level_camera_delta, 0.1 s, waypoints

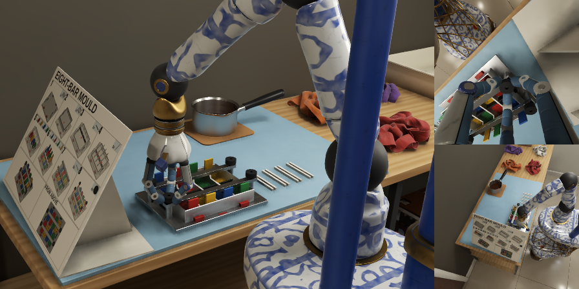R -77 626 1114, 0 100 0, -81 0 58, 21, tips 0 -18 146, 16 8 146, -16 11 146. Base. Camera 701, 2 41 91, 100 -4 0

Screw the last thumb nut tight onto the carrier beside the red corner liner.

R501500502500578500486t500509496i485495493m512491494 B500499500
